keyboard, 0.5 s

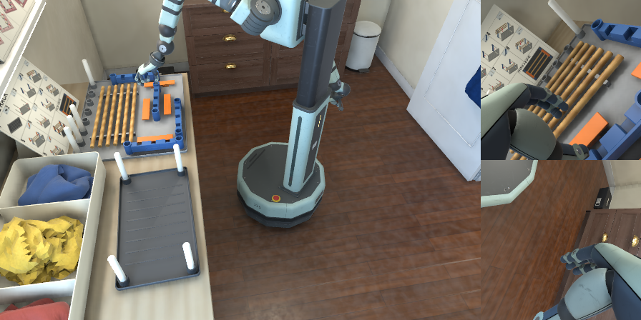R 513 1296 1604, 42 84 34, -86 25 45, 81, tips 13 -10 103, 18 89 104, 3 90 105, -11 90 102. L -399 914 1293, -1 100 0, 100 1 10, 47, tips 12 -10 105, 20 -69 105, 6 -69 105, -8 -33 55. Base. Camera 1854, 0 74 67, 100 0 0

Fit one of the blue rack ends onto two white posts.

L> d16 f29 s7 q2
